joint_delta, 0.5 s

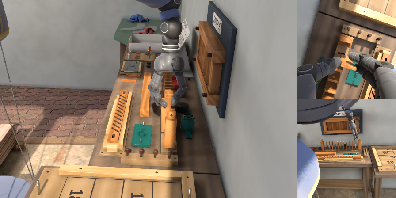R joints 104 24 -128 72 -71 13 -58, 938 -310 175, 1 -20 -98, -97 -25 4, 21, tips 0 -23 176, 15 14 175, -15 28 178. Torso joints 819. Base. Camera 910 -1468 698, -3 91 -41, 100 5 4

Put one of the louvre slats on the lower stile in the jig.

R514505542605452501706484t500509497i500498500m500487497 B500500501
